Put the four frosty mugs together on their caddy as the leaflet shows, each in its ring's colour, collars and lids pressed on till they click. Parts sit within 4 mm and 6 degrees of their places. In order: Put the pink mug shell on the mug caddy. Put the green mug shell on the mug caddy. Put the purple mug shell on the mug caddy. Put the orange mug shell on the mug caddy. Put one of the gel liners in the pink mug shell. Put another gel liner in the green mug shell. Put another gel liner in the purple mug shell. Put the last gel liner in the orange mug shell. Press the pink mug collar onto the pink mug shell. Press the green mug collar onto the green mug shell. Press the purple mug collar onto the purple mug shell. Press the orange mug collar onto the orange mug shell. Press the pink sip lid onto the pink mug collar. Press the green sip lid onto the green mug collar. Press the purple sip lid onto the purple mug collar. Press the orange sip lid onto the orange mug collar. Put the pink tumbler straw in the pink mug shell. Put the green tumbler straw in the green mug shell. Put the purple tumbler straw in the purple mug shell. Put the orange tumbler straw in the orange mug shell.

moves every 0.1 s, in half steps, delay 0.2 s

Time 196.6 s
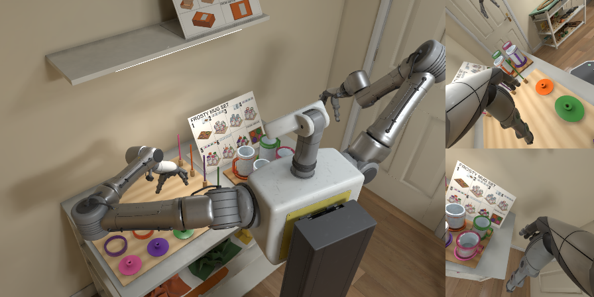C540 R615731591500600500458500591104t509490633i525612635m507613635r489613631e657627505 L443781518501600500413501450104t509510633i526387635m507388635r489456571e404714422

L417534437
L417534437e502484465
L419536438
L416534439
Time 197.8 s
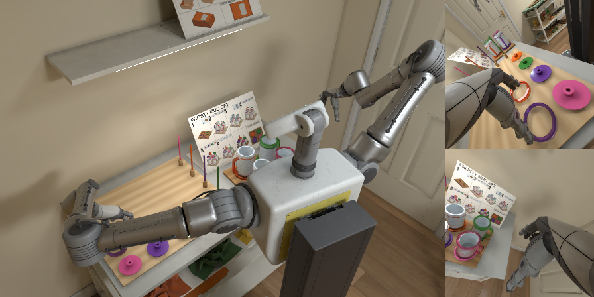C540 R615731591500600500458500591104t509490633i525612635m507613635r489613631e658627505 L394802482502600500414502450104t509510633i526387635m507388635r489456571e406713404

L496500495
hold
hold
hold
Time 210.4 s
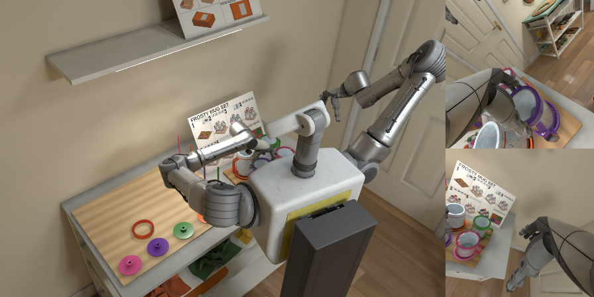C540 R616731591500600500458500591104t509490633i525612635m507613635r489613631e657627505 L545787567501600500406501465091t510503634i526396636m507396635r489454560e455739502

L500496497r500502507
L495478497r500501505
L492456494t500502500i499498500m500498500r500500504
L476442486t499504499i499496499m500496500
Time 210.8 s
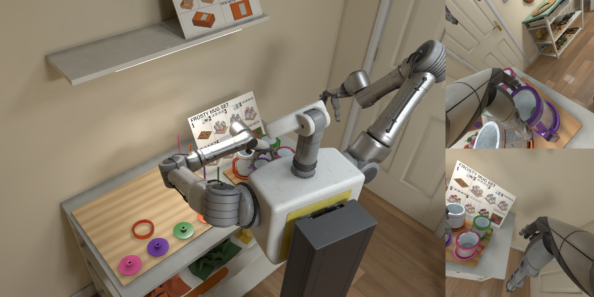C540 R616731591500600500458500591104t509490633i525612635m507613635r489613631e657627505 L545787567501600500406501465099t509506634i526392636m507391635r489457568e455739502

L455440473
L430448463m500498500
L413458454
L405466448
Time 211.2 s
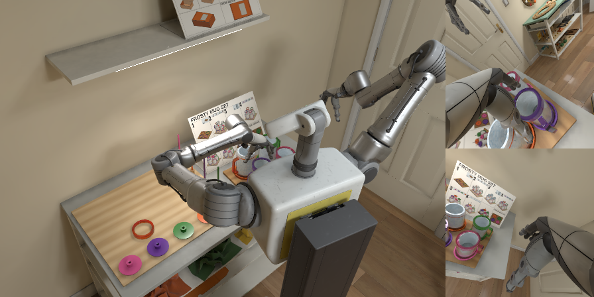C540 R616731591500600500458500591104t509490633i525612635m507613635r489613631e657627505 L539775563501600501406501465104t509510633i525391636m507387635r489456571e449734501

L402470448i501496499
L402478448
L400486447e431474427
L400498447
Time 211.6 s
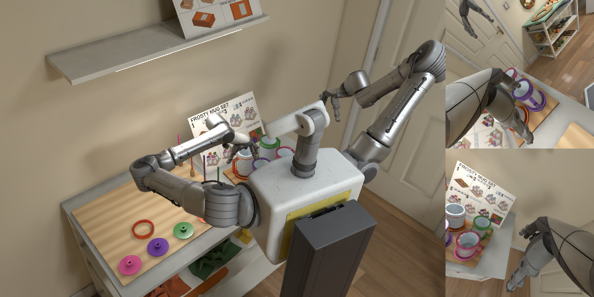C540 R616731591500600500458500591104t509490633i525612635m507613635r489613631e657627505 L519768553501600501406502465104t509510633i525390636m507387636r489456571e433729489

L397510448
L399518446
L399520446
L400524447
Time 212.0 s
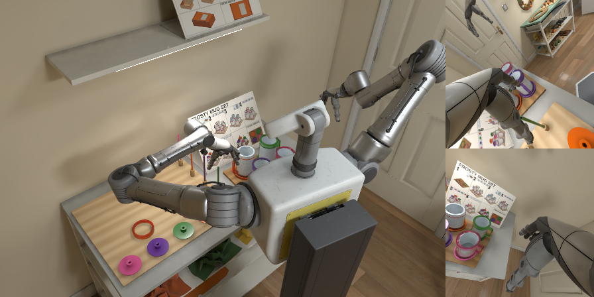C540 R616731591500600500458500591104t509490633i525612635m507613635r489613631e658627505 L496769542501600501406501465104t509510633i526388635m507387636r489456571e416725467

L402530448
L403536450
L405542451
L407542452
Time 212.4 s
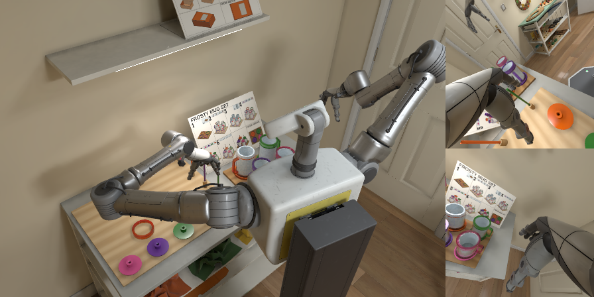C540 R616731591500600500458500591104t509490633i525612635m507613635r489613631e658627505 L475775531501600501406502465104t509510633i526388635m507387636r489456571e408723448

L407542452
L407542452
L410542451e492484448
L410542451
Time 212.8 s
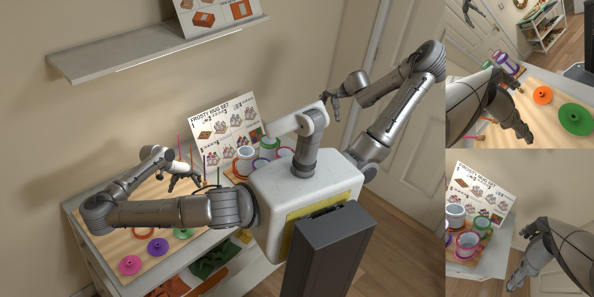C540 R615731591500600500458500591104t509490633i525612635m507613635r489613631e658627505 L455785521502600501406502465104t509510633i526388635m507387636r489456571e406721432

L408542453
L408542453
L411542452
L411540452
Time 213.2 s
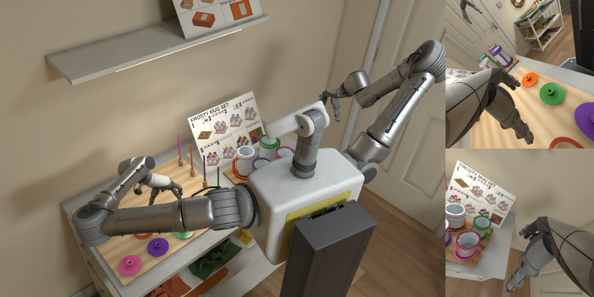C540 R615731591500600500458500591104t509490633i525612635m507613635r489613631e657627505 L436794511502600501406502465104t509510633i526388635m507387636r489456571e405719422

L416538456
L435530464
L457520475
L478510487
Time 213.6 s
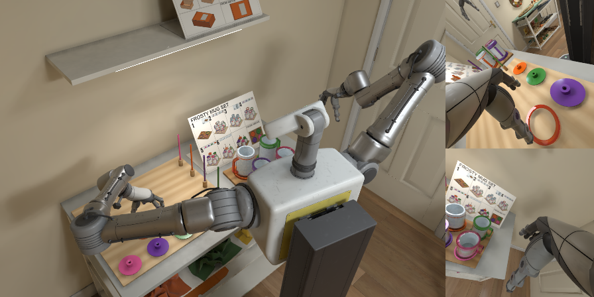C540 R615731591500600500458500591104t509490633i525612635m507613635r489613631e657627505 L420801503502600501406502465104t509510633i526388635m507387636r489456571e405720418

L490504493
L495502497
hold
hold
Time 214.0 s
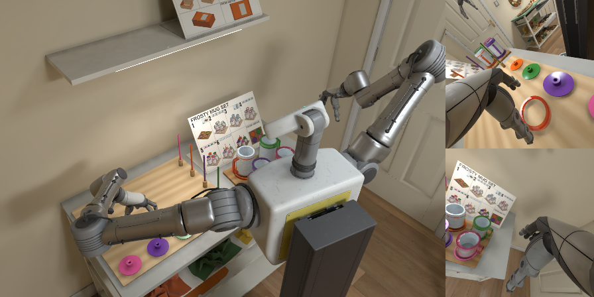C540 R615731591500600500458500591104t509490633i525612635m507613635r489613631e657627505 L414804501501600500406501465104t509510633i526388635m507387636r489456571e406721417

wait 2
L504498498
L506498499
L504498501
hold
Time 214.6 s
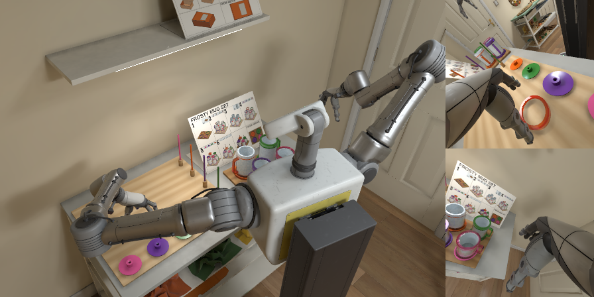C540 R615731591500600500458500591104t509490633i525612635m507613635r489613631e657627505 L415804501501600500406501465104t509510633i526388635m507387636r489456571e406721417

hold
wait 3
L501520498e501508508
L502542497
L501554498
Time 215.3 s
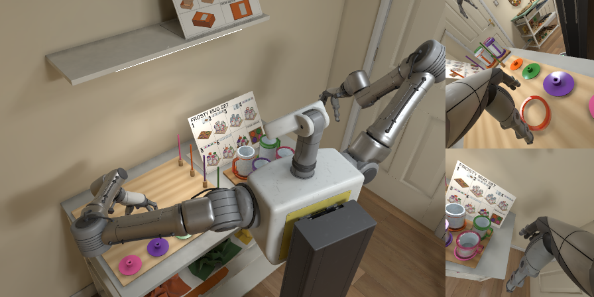C540 R615731591500600500458500591104t509490633i525612635m507613635r489613631e657627505 L415804501501600500406501465104t509510633i526388635m507387636r489456571e406721417

L501554498
L502544497
L502532497
L501524498
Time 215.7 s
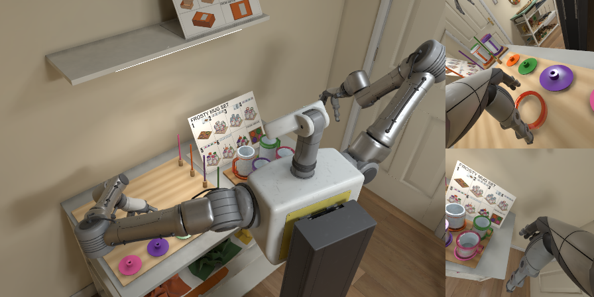C540 R615731591500600500458500591104t509490633i525612635m507613635r489613631e657627505 L415816501502600500406501465104t509510633i526388635m507387636r489456571e407728420

L503522500
L501512498
hold
hold
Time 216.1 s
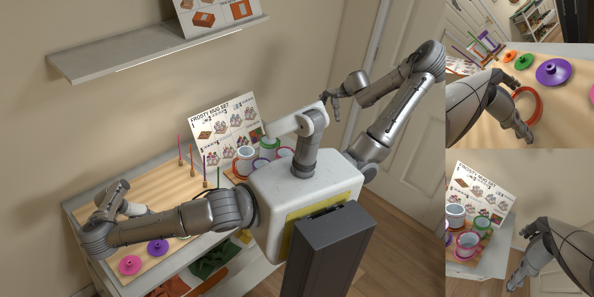C540 R615731591500600500458500591104t509490633i525612635m507613635r489613631e657627505 L415821501501600500406501465104t509510633i526388635m507387636r489456571e408731421

hold
Lt501495501i500503501m500504500
Lt501491501i500507501m500507500
Lt502489501i500510501m500510500
Lt502491500i500510500m500511500
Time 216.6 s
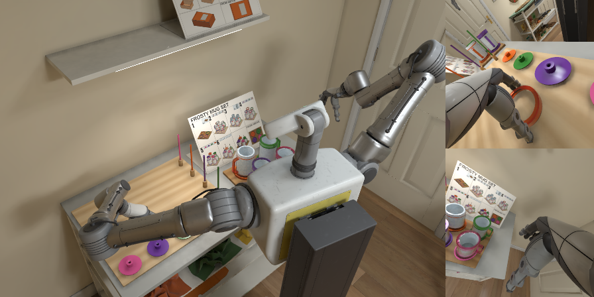C540 R615731591500600500458500591104t509490633i525612635m507613635r489613631e657627505 L415821501501600500406501465102t509507634i526389635m507389635r489456571e408731420

Lt500497500i500507499m500505500
Lt500496501i499500500m500502500
Lt501481501i499504501m500506500r500500498
Lt502467500i499511502m500513500r500500497
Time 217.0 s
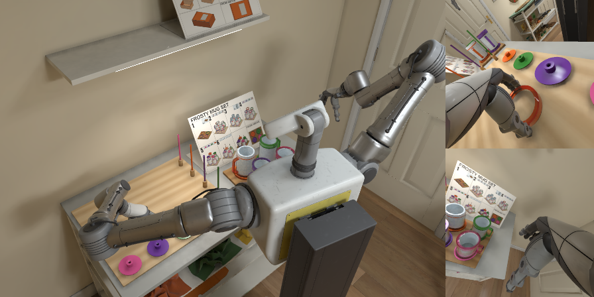C540 R615731591500600500458500591104t509490633i525612635m507613635r489613631e657627505 L415821501501600500406501465087t510502634i526399635m507398635r489456571e408731420

Lt501465498i499516502m500517499r500500497
Lt501467498i499518501m500519498r500500497
Lt501467498r500500497
Lt501467498r500500497
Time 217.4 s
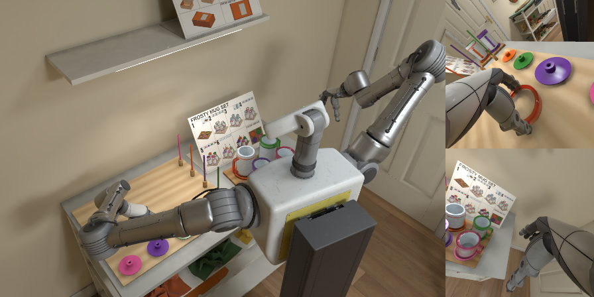C540 R615731591500600500458500591104t509490633i525612635m507613635r489613631e657627505 L415821501501600500406501465084t511498634i526397636m507397636r489456568e408731420

Lt501466498r500500497
L503486502t501466498m499517499r500499497
L507462505t501466498r500499497
L520440514500502500500t501466498r500499497
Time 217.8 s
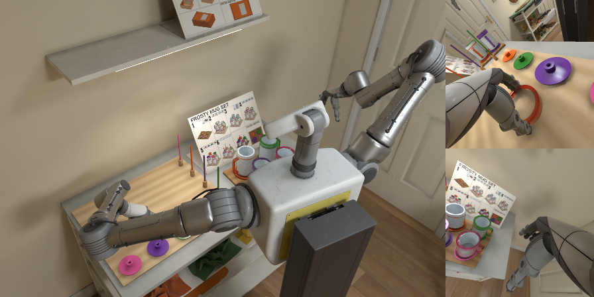C540 R615731591500600500458500591104t509490633i525612635m507613635r489613631e657627505 L415821501501600500406501465084t511498634i526398636m507398635r489456564e408731420

L539430528t501466498r500499498e490466510
L556430542500504500500t501466498
L570436554500506500500t501466498r500498499
L576442558498506499500t501467498
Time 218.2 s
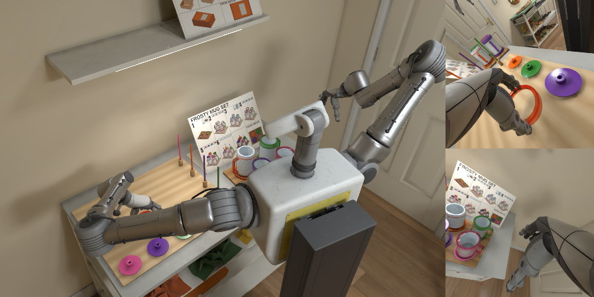C540 R615731590500600500458500591104t509490633i525612635m507613635r489613631e657627505 L422807506501600500406501467084t511498634i526398636m506398635r489455561e406724422

L578444559498506499500t501467498
L578444559501508498500t501467498
L579444558501508498500t500466498m500517499e504496564
L579444558501508498500t500466498
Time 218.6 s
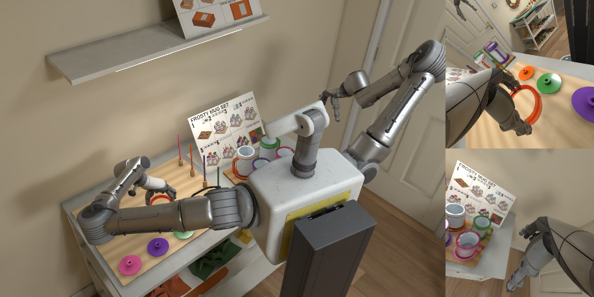C540 R615731591500600500458500591104t509490633i525612635m507613635r489613631e657627505 L438795519501600499404500472084t511498634i526398636m506398635r489453560e406724432

L576444558500508500500t500467498
L576444558500508500500t500467498
L576444558501508498500t500467498
L578444559501508498500t500467498
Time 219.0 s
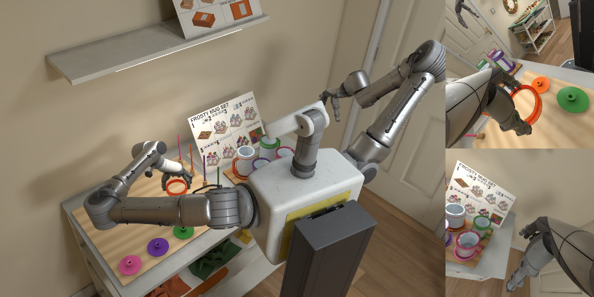C540 R615731591500600500458500591104t509490633i525612635m507613635r489613631e657627505 L454784532500600499403500477084t511498634i526398636m507398635r489453560e408723446

L578444559501508498500t500467498
L579446558501508498500t500467498e531486588
L578448559503508500500t500467498
L581458562502508501500t500467498
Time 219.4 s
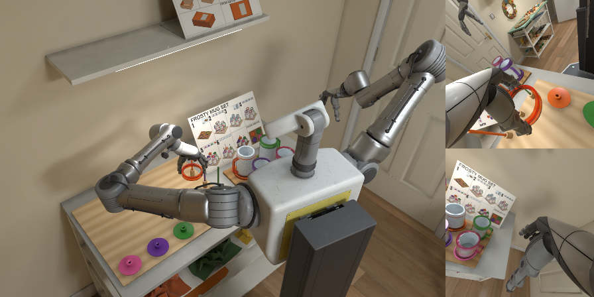C540 R615731591500600500458500591104t509490633i525612635m507613635r489613631e657627505 L469774544501600499402501483084t511498634i526398636m507398635r489453560e412723459

L585474564500508500500t500467498
L586488565501508498500t500467498
L586496565503508500500t500467498
L586504565503508500500t500467498
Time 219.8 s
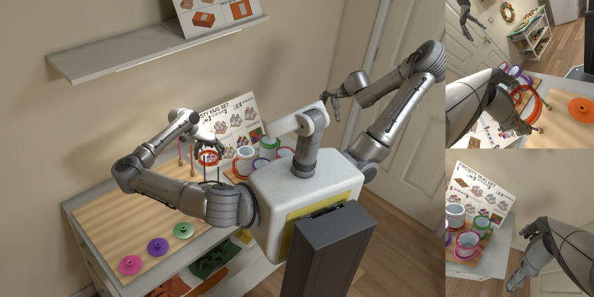C540 R616731591500600500458500591104t509490633i525612635m507613635r489613631e658627505 L489767559501600499401501490084t511498634i526398636m507398635r489453560e424721483

L586512565503508500500t500467498e581500583
L585516564503506500500t500467497
L585516564503506500500t499467497
L583518563503506500500t499467498m501517499
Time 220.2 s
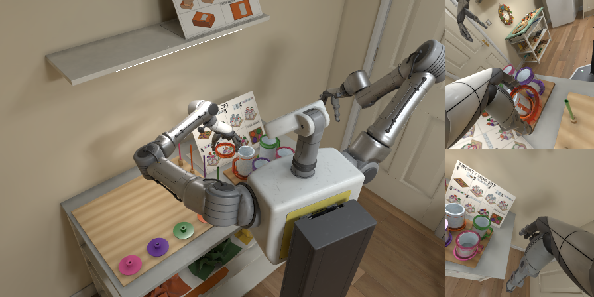C540 R616731591500600500458500591104t509490633i525612635m507613635r489613631e658627505 L505769572501600499400501495084t511498634i526398636m507398635r489453560e436721496

L581516562t499467498
L567514551503504500500t499466498
L546508535t499466498
L527506521t499466498
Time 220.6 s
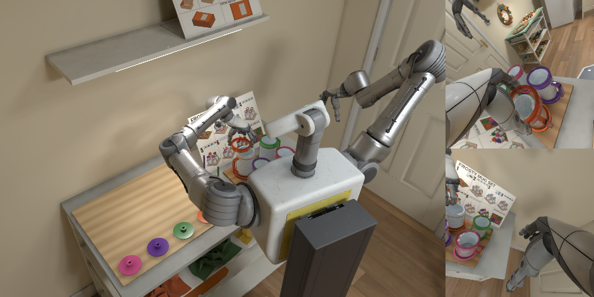C540 R616731591500600500458500591104t509490633i525612635m507613635r489613631e657627505 L524773587501600498400501499084t511498634i527398636m508398635r489453560e461721512

L510502510t499466498
L503500502t500466498
L501498498502500501500t500466498
Lt500466498
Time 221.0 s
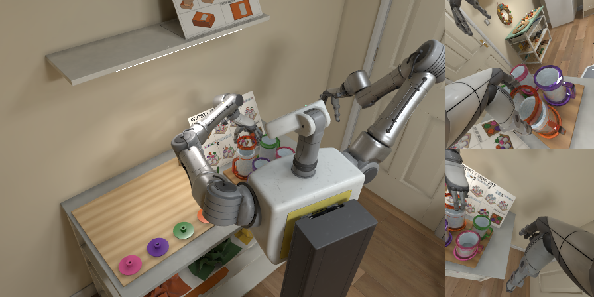C540 R616731591500600500458500591104t509490633i525612635m507613635r489613631e657627505 L528774591501600499400501500084t511498634i527398636m508398635r489453560e467721514

Lt500466498
Lt500466498
Lt500466498
Lt500466498
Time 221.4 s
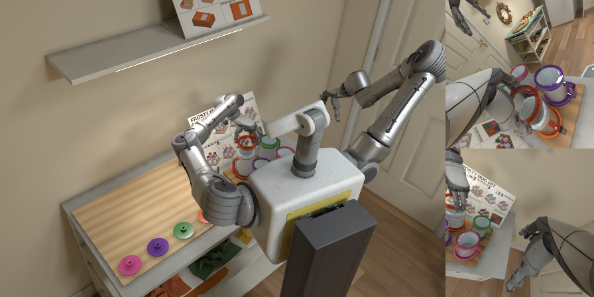C540 R616731591500600500458500591104t509490633i525612635m507613635r489613631e657627505 L528774591501600499400501500084t511498634i527398636m508398635r489453560e467721515

L496498495t500466498
L496498495t500466498
Lt500466498
Lt500466498
Lt500466498
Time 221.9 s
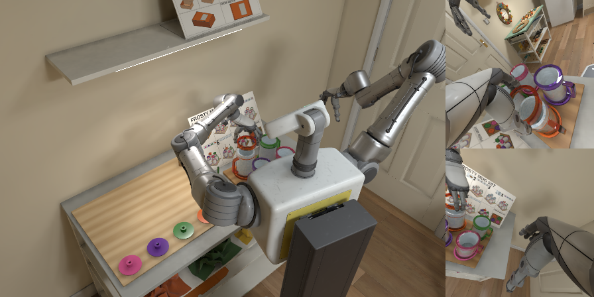C540 R616731591500600500458500591104t509490633i525612635m507613635r489613631e657627505 L528774591501600500400501500084t511498634i527398636m508398635r489453560e467721514

Lt500466498
Lt500466498
Lt500466498
Lt500466498
Lt500466498
Lt500466498
Lt500466498
L498498496t500466498i497516501
L498514496t500466498
L498536496502500501500t500466498
L500544497t500466498e514514500
L498538499503500502500t500466498
L498528499t500466498
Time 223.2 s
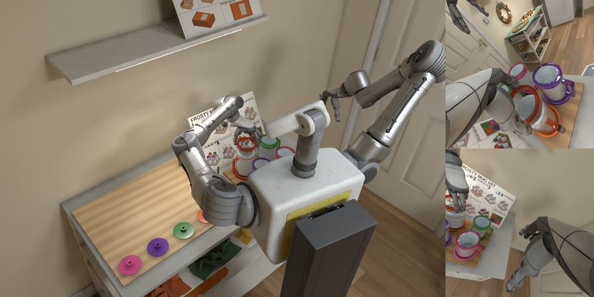C540 R616731591500600500458500591104t509490633i525612635m507613635r489613631e657627505 L528779591501600500400501500084t511498634i526398636m507398635r489453560e468724514

L498522496t500466498
L498518496t500466498
L498518496t500466498
L500518497t500466498
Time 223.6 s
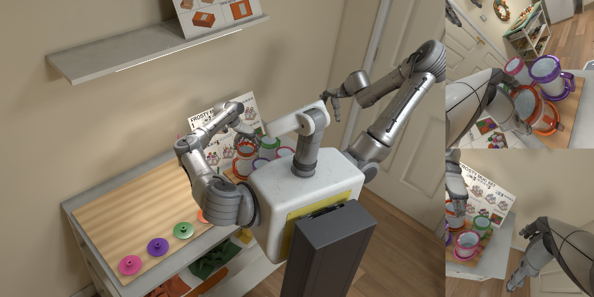C540 R616731591500600500458500591104t509490633i525612635m507613635r489613631e658627505 L528785591500600501400500500084t511498634i526398636m507398635r489453560e469726514

L501518496t500466498
L499514494t500466498m500517499
Lt500466498
L498512496t500466498i499516501
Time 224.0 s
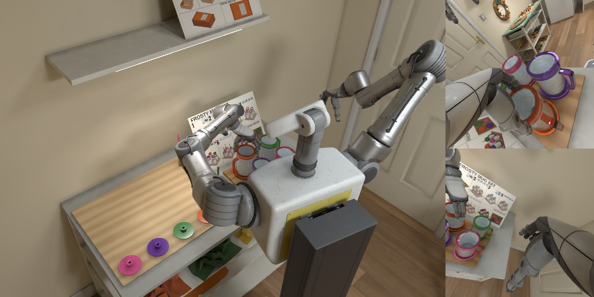C540 R616731591500600500458500591104t509490633i525612635m507613635r489613631e658627505 L528788591500600501400500500084t511498634i526398636m507398635r489453560e470727513

Lt500466498
L498510496t500466498
L498504496t500466498
L498496496t500471499i498514501m500514499
L498494496499500502500t500488501i499506501m500506500
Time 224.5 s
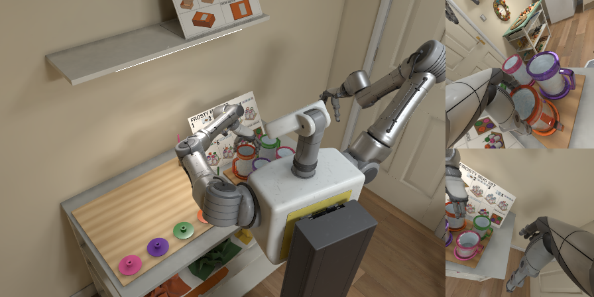C540 R616731591500600500458500591104t509490633i525612635m507613635r489613631e658627505 L528788591500600501400500500084t511498634i526398636m507398635r489453560e470727514

Lt500501500i500499500m500500501
Lm500499500
Li500499500
Lt500501500m500500499
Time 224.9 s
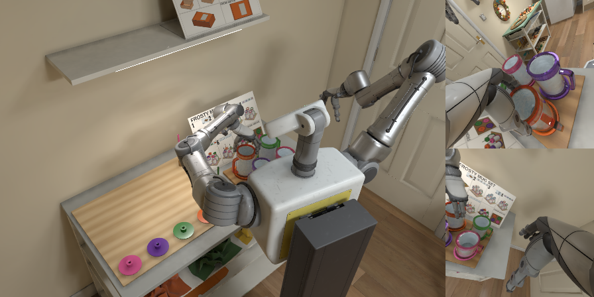C540 R616731591500600500458500591104t509490633i525612635m507613635r489613631e657627505 L528788591500600501400500500088t510500634i526396636m507396636r489453560e470727514

Lt500502500i500498500m500498500
Lt499506500i500495500m500494500r500501502
Li499496500r500502506
Li499497500m500497500r500503507
L498496496i499500500r500502507
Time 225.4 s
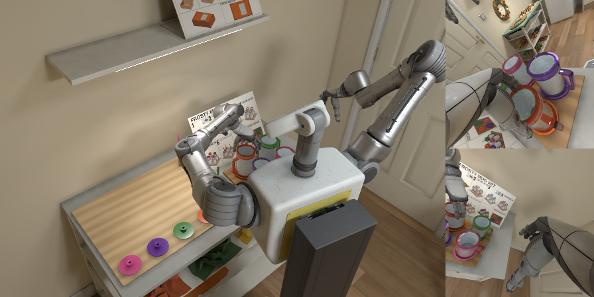C540 R616731591500600500458500591104t509490633i525612635m507613635r489613631e658627505 L528788591500600501400500500099t509506634i526391636m507391635r489454562e470727514

L497478493r500501505
L494456491i500499500m500501500r500500504
L482444477500498500500t501496500i500502500m500505500
L469446461500496500500t501493500i500506500m500508500r500500501
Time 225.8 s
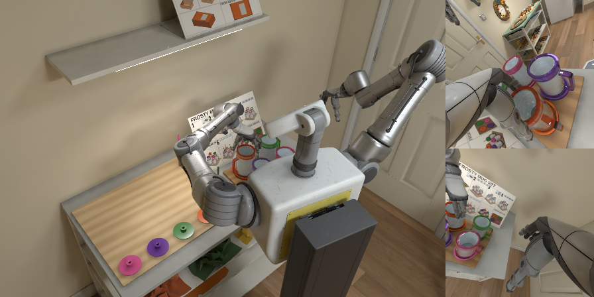C540 R616731591500600500458500591104t509490633i525612635m507613635r489613631e658627505 L527783590500600501400500500100t509507634i525391636m507391635r489456570e468725513

L451458441500494497500t502491500i500510500m500510500e414492462
L434470427500492497500t502491499i500510499m500511500e402496448
L425478418500490497500t502490500i500510500m500511500
L426482417500490497500t502490500i500510500m500511500
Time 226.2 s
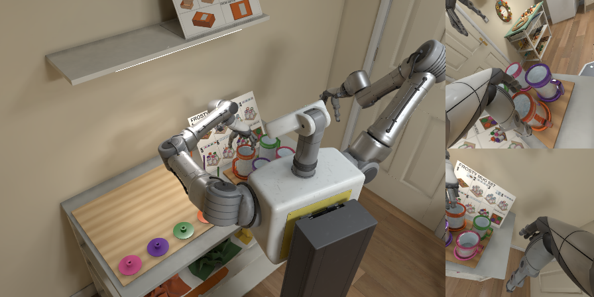C540 R616731591500600500458500591104t509490633i525612635m507613635r489613631e657627505 L518774580500600502400500495080t511497634i525401636m507402635r489456571e449723505

L428484415498490499500t502489500i500510500m500511500
L428482415498488499500t502490500i500511500m500506500
L428482415498488499500t501497500i500504500m500505500
L426482417498488496500t500497500i500504500m500504500e428488411
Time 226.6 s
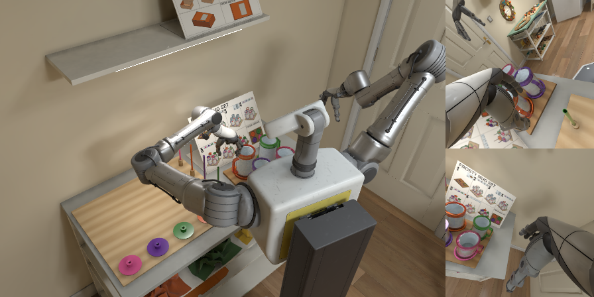C540 R616731591500600500458500591104t509490633i525612635m507613635r489613631e657627505 L503770563500600503401501487054t513484634i525413636m507415635r489456571e430724488

L425486416498488496500t500497500i500503500e433482407
L425488416498486499500t499500500i500501500m500501500
L425496416498486499500t500490499i500506499m500505499r500500499
L428506415498486499500t500499500i500501500m500501500r500501500
